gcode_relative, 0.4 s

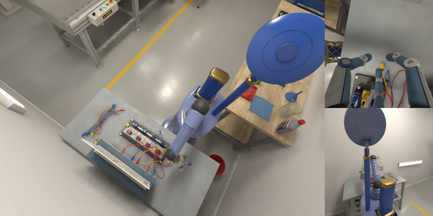R 466 101 157, -9 40 -91, 94 -27 -21, 40, tips 0 -28 147, 24 14 147, -24 14 147. Base. Camera 625 -59 1315, -35 -15 -92, -54 84 7

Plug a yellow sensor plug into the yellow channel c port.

G91 G1 X14.6 Y-24.5 Z-27.6 A-7.7 B6.8 C-23.2 S39.6
